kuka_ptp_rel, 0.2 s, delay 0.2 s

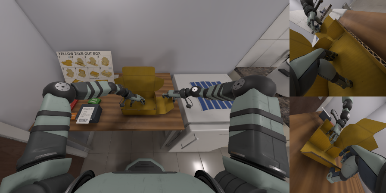R joints 112 25 2 82 -50 -22 -71, 546 -164 63, 11 30 -95, 32 89 32, 28, tips 16 12 90, 13 70 92, 5 36 62, -9 34 56. L joints 99 22 47 79 13 -25 -96, 538 56 12, -1 -2 -100, -18 98 -2, 81, tips 13 9 103, 18 -89 104, 2 -94 104, -11 -90 102. Torso joints 756. Base. Head 0 52. Camera 128 0 633, 62 0 -78, 0 -100 0

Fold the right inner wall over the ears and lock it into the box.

R: PTP_REL {A1 -1.53, A2 -1.05, A3 -0.79, A4 -2.59, A5 -0.48, A6 -3.68, A7 -1.12}
R: GRIP(26.1)
R: SET_thumb({thumb_x -0.6, thumb_y 1.0, thumb_z -0.2})
R: SET_index({index_x 0.8, index_y -5.8, index_z -0.5})
L: GRIP(73.1)
L: SET_middle({middle_x 0.5, middle_y 2.0, middle_z 0.6})
